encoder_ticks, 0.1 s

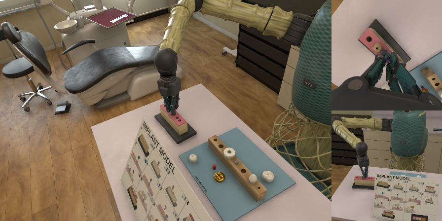R joints 112 44 70 103 -76 -83 -163, 741 -191 123, -1 -1 -100, -62 79 0, 9. Torso joints 585. Base. Camera 982 545 794, -20 -72 -66, -92 37 -12
3323,2552,2842,3224,1187,1105,197,9,585,0,0,2048

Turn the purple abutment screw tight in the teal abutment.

3334,2551,2827,3224,1194,1119,415,6,584,0,0,2048
